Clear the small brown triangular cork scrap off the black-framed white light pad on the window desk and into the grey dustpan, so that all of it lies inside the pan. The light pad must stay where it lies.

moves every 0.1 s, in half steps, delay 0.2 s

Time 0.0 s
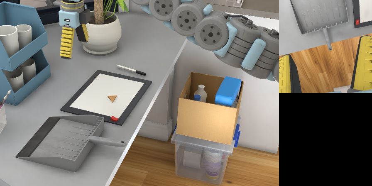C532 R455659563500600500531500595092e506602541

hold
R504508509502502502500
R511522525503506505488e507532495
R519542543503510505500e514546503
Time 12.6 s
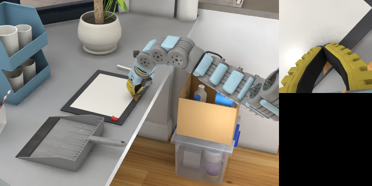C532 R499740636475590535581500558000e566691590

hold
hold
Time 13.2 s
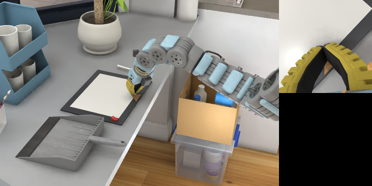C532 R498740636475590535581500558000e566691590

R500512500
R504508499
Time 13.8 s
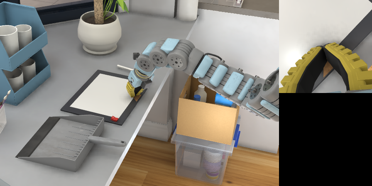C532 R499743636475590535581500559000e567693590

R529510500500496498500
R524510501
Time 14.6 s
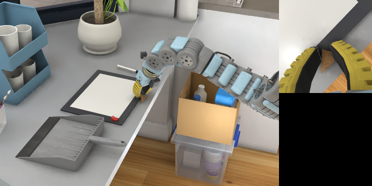C532 R506741637474591534580500560020e574693593

R500490498494530507504
R500490498494532507500
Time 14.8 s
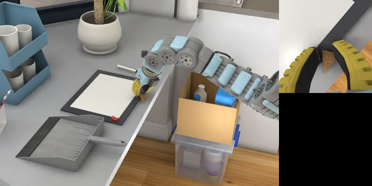C532 R506740637475590535584502554024e574692592

R500490500497532505504
R500490500497530505500
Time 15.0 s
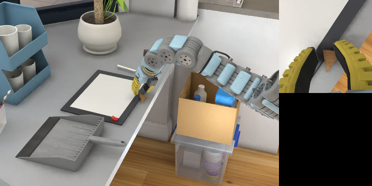C532 R506739637477590536590506543029e573692592

R498488500496530507504
R500488500496532507500
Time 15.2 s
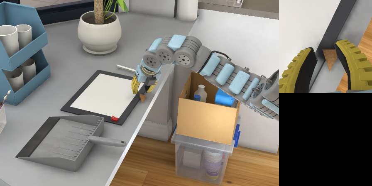C532 R506738637480590538595508531034e571691592

R500490498496532507504
R501492496496532507500
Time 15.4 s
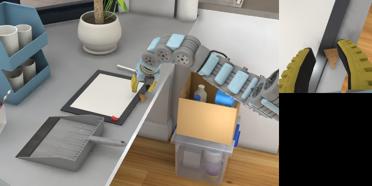C532 R506737637481590539597512520039e570691591

R501492496497532505500
R499496494495530505500
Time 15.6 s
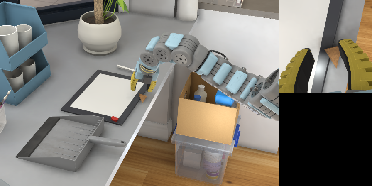C532 R506736636484590539599515507044e569691591

R499502494496530507500
R503508497497530505500
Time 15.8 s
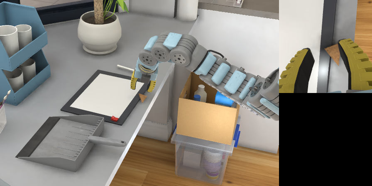C532 R506735636486591540598517495044e567690590

R502510498497528505500
R500508500497524505500
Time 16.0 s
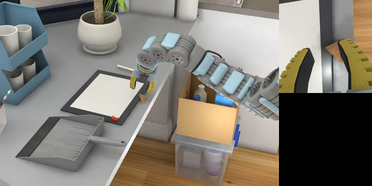C532 R506736635488591540597520483044e565690589

R502508498497520503500
R500506498498512502500
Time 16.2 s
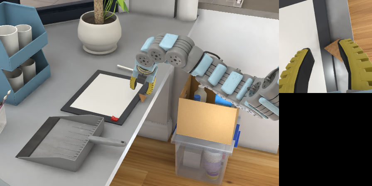C532 R506737635491591540594522473044e564691588

hold
hold
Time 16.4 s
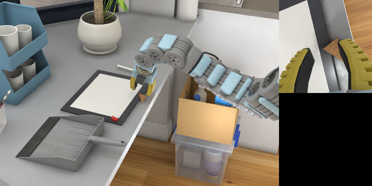C532 R506737635492591540592522466044e563691588

R502500500
R502502500
R500516502
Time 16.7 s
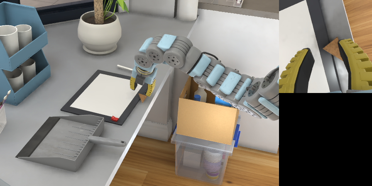C532 R506737635492592539591522466044e562691588

R499528504500502500500
R502528502
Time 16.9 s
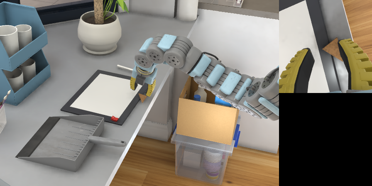C532 R506738635492592539591522466044e562691588

R502520502502500500493
R496512501
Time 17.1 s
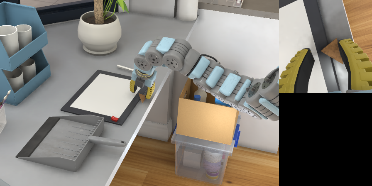C532 R506742635493592539591522465044e562693587

R492504500500500502487
R489502502
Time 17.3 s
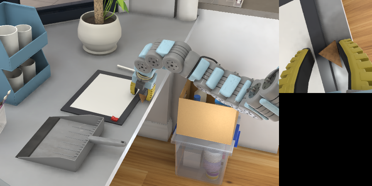C532 R507744636493592540591522465040e562694587

R493502505500500500490
R500502500
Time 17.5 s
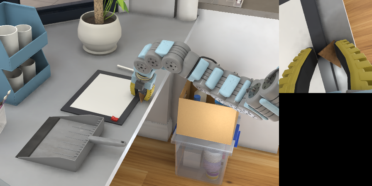C532 R506744636493592539591522465032e562694586

R507500497502500500490
R511500498
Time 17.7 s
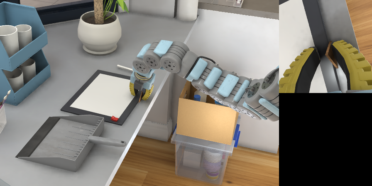C532 R505744636493592539591522465023e560694586

R511500498500500500494
R509500498
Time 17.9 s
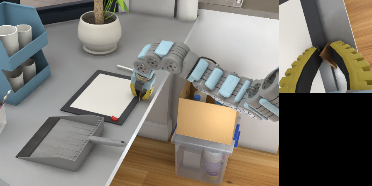C532 R506744636493591540591522465015e561694586

R509500496
hold
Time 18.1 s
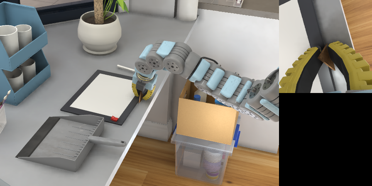C532 R507744635493591540591522465010e563695587

hold
R500500502500500500490
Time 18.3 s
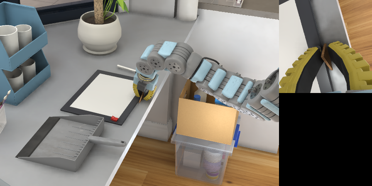C532 R508744635493592540591522465010e564695587

hold
hold
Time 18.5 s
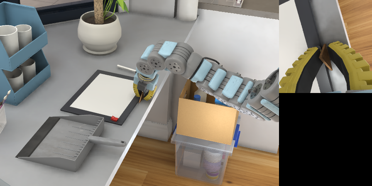C532 R508744635493592540591522465007e564695587

hold
R502500500
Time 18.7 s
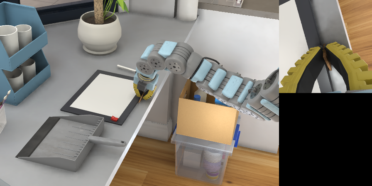C532 R508744635493591540591522465001e564695587

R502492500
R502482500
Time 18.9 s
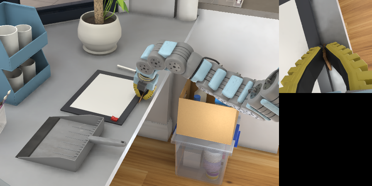C532 R508744635493592540591522465001e564695587

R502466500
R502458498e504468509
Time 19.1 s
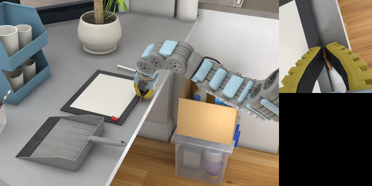C532 R509743635493591540591522465003e564695587

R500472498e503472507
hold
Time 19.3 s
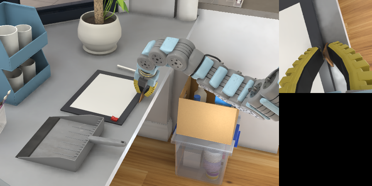C532 R509738635492591540591523465010e565693588

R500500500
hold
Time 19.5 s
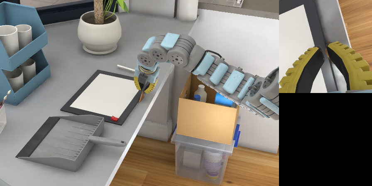C532 R509736635493591540591523465003e565690589

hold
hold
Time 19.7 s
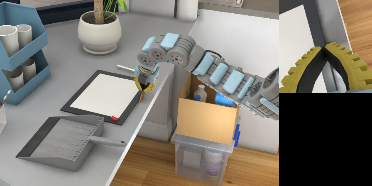C532 R509736635493592540591522465000e565690589

R496498501500500500518
R491496502500500500526
R491504502
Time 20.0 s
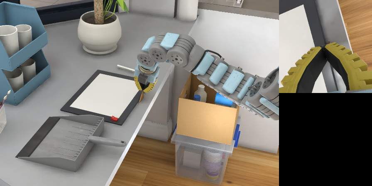C532 R509736635493592540591522465000e565690589

R493516503
R496524501
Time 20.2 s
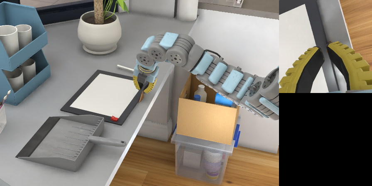C532 R508736635493592540591522465017e564689589

R498528500500500500493
R502526500
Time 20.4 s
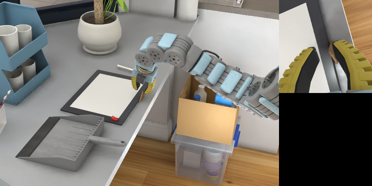C532 R507737636493592540591522465027e563690588

R502518500
R498508502
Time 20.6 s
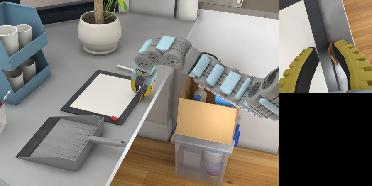C532 R507740635493592539591522465026e562691587

hold
hold
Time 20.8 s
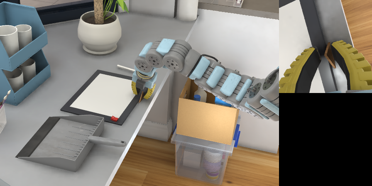C532 R507743636493592539591522465021e563693587

R500500498500500500479
hold
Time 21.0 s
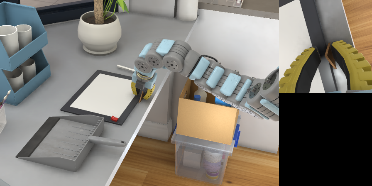C532 R507743636493592540591522465021e562693587

R500500500
hold
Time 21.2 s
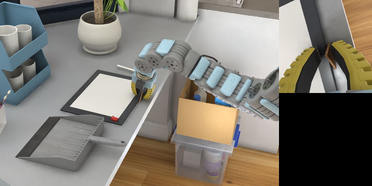C532 R507743636493592540591522465021e563693587

R500498500
R500492500
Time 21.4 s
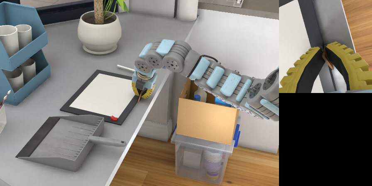C532 R507743636493592540591522465002e563693587

R500482500
R500468502
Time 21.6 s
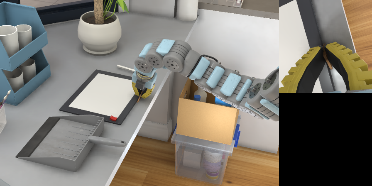C532 R507743636493592540591522465001e563693587

R500462502
R502476502
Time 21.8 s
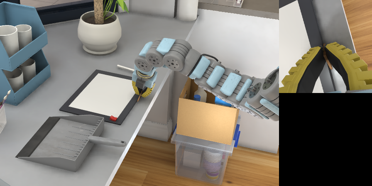C532 R507741635493592540591522465001e563692587

R502494500
hold
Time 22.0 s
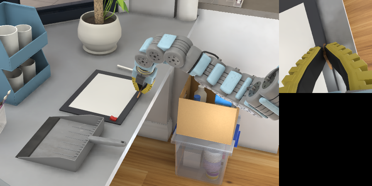C532 R506736636492591540591523465001e563690588

hold
R487484485500494502500
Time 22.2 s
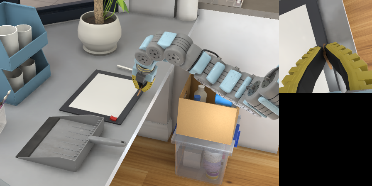C532 R507735636493592540591522465001e562689588

R472468469498486502500
R455464453496482501500e479468491
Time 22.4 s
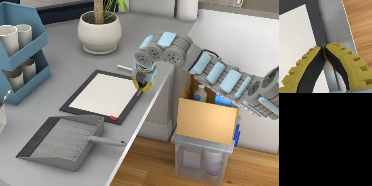C532 R507735636493592540591522465001e562689588

R441464440496478501500e469466483
R435470432496476501500e462476475
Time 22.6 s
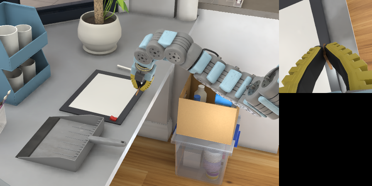C532 R504732632490592539593523470001e562688588

R433474430495476503500
R433480430495476503500e462482469
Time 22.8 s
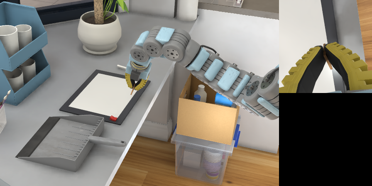C532 R498728626487592536595523477001e559684586

R434484428494476501500e460480467
R434486428495476503500
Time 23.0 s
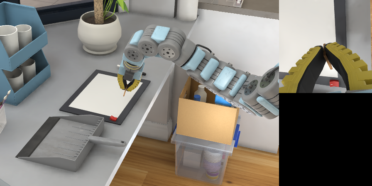C532 R490725618483593533596523485001e554682583

R434502436496476501500
R434498428496476501500
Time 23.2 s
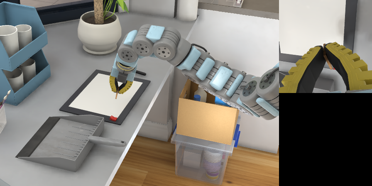C532 R483722609478593529597525494001e550679579

R432490428495476503500
R432498428495476503500
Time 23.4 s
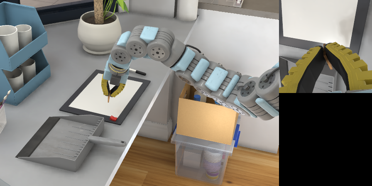C532 R476722602476594525597524502001e544679575

R436502429495476503500
R436506429495476503500
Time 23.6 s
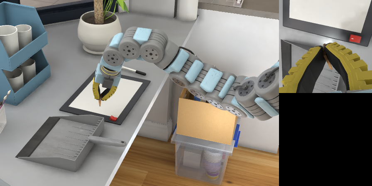C532 R468721594473594521596525511001e538678570

R435510431497478503500
R436522429498480502500
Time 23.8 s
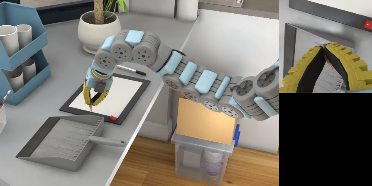C532 R461722586470594517595526519001e533678564

R437528431497482503500
R442540436
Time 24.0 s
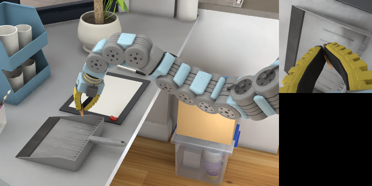C532 R453723578469594513592527527001e527677559

R452554448500498502500
R466558460
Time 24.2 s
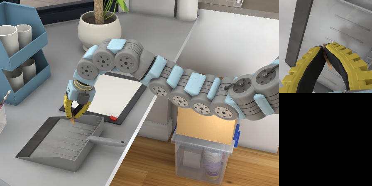C532 R446726570467594509590528534001e522677552

R482554480
R495544495
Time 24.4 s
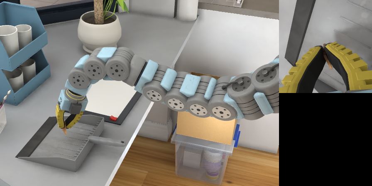C532 R440732564467594508589528535001e517677545

R500530500
hold
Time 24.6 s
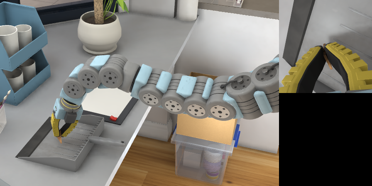C532 R438737561467594508589529535001e515678542

R500502502
hold
